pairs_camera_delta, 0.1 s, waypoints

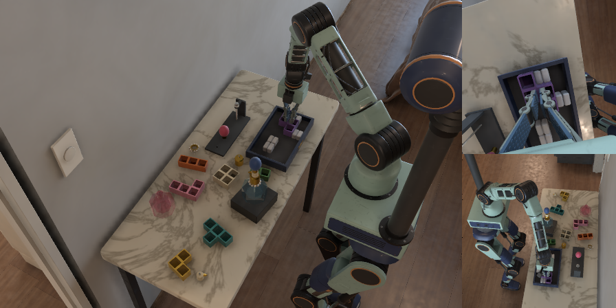R 220 -131 1852, 1 64 77, 88 36 -30, 6. Base. Camera 1395, -2 -64 -77

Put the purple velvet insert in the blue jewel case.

position x=+0 y=+1 z=+2 rotation rx=+0.1 ry=+0.5 rz=-0.7 grip=-6 | base forward=+0 left=+0 turn_left=+0.0
